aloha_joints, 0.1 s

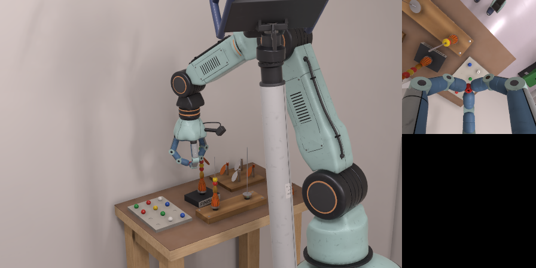R joints -14 12 104 -2 56 -85, 433 106 177, 0 0 -100, -17 98 0, 9, tips 0 -13 131, 11 6 132, -11 6 132. Torso joints 283. Base. Camera -991 1041 937, 77 -53 -36, -57 -82 -2
[-0.241, 0.212, 1.823, -0.035, 0.980, -1.487, 0.07, 0.000, -0.013, 0.131, 0.011, 0.006, 0.132, -0.011, 0.006, 0.132, 0.283, 0.000, 0.000, 0.000]

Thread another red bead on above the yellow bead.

[-0.169, 0.143, 1.823, -0.023, 1.046, -1.479, 0.00, 0.000, -0.011, 0.131, 0.007, 0.004, 0.129, -0.007, 0.004, 0.129, 0.283, 0.000, 0.000, 0.000]
